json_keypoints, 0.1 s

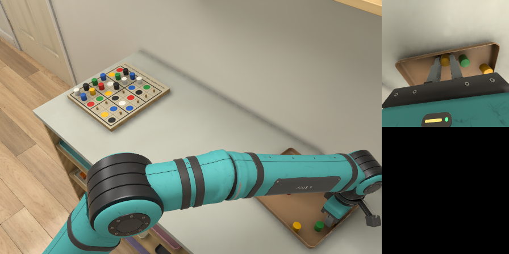R 922 -166 23, 0 0 -100, -98 -21 0, 21. Camera 364 -394 886, 31 61 -73, 89 -45 0
{"arm": {"points": [921.8, -165.8, 142.7, 941.5, -161.5, 22.6, 901.6, -170.1, 22.7]}}

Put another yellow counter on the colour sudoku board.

{"arm": {"points": [921.7, -166.0, 155.9, 937.4, -162.6, 35.9, 905.8, -169.4, 35.9]}}
